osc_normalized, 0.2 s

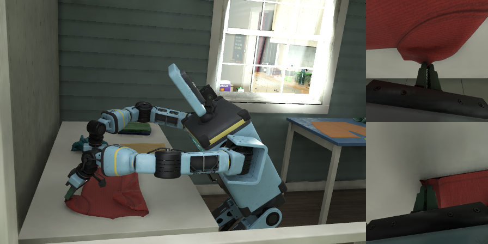R 654 -201 819, 5 1 -100, -100 0 -5, 4. L 753 126 838, 46 -23 -86, 47 88 1, 4. Base. Camera 665 1451 1514, -26 -93 -26, -97 25 8

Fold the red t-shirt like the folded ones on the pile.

[-0.027, 0.003, 0.035, 0.004, -0.071, 0.001, 1.00, -0.104, -0.005, 0.105, -0.009, -0.030, 0.078, 1.00, 0.000, 0.000, 0.000]
